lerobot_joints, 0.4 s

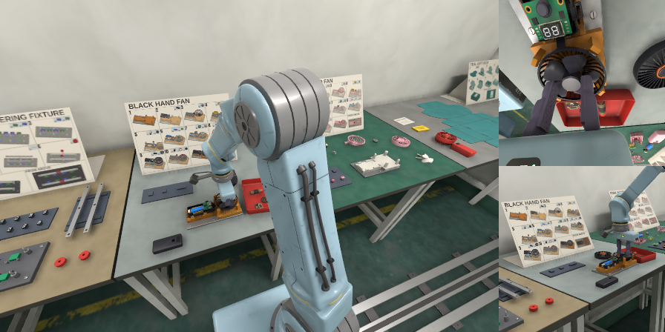R joints -17 20 -5 118 -11 50 89, 467 98 62, -1 0 -100, 100 0 -1, 32. Torso joints 389. Base. Camera 20 158 584, 71 -24 -66, -32 -95 0
{"j1.pos": -17.3, "j2.pos": 19.9, "j3.pos": -4.5, "j4.pos": 117.9, "j5.pos": -10.9, "j6.pos": 49.6, "j7.pos": 88.6, "grip.pos": 44, "t1.pos": 388.5, "forward.pos": 0.0, "left.pos": 0.0, "turn_left.pos": 0.0}

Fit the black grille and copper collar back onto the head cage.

{"j1.pos": -13.4, "j2.pos": 22.0, "j3.pos": -2.5, "j4.pos": 110.2, "j5.pos": -13.9, "j6.pos": 56.2, "j7.pos": 85.5, "grip.pos": 48, "t1.pos": 388.9, "forward.pos": 0.0, "left.pos": -0.2, "turn_left.pos": 0.0}
